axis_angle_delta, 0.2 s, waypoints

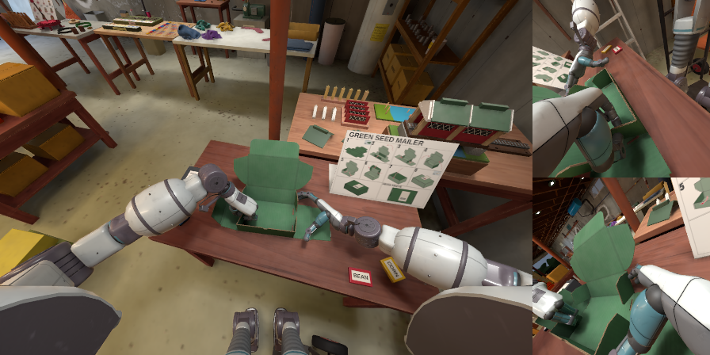R 428 -135 51, -7 91 -42, 99 1 -16, 119, tips 21 -44 130, 30 160 130, 6 160 132. L 430 93 30, 1 10 -99, 19 98 10, 0, tips 20 -46 132, 28 -65 135, 9 -55 79. Base. Head 0 54. Camera 121 0 744, 59 0 -81, 0 -100 0

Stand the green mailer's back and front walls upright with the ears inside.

right position: 0.0 0.0 0.0; thumb: 0.0 0.0 0.0; index: 0.0 0.0 0.0; middle: 0.0 0.0 0.0
left position: 0.3 0.0 -1.2; rotation: 0.45 -0.87 0.17 0.8; gripper: 0.1; thumb: 0.7 -2.0 -1.0; index: 0.4 1.8 -1.3; middle: 0.0 0.0 0.0
base: 0.0 0.0 0.0
